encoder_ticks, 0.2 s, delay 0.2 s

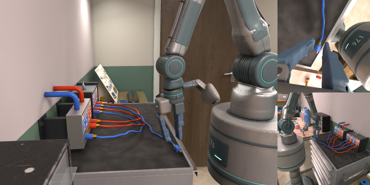R joints -8 21 140 -1 27 -89, 337 41 1008, -14 -3 -99, -98 -13 14, 28. Torso joints 305. Camera 567 707 1336, -14 -96 -24, -99 14 0
1957,2287,3639,2036,2360,1037,28,305

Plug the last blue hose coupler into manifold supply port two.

1955,2322,3644,2048,2317,1026,28,305
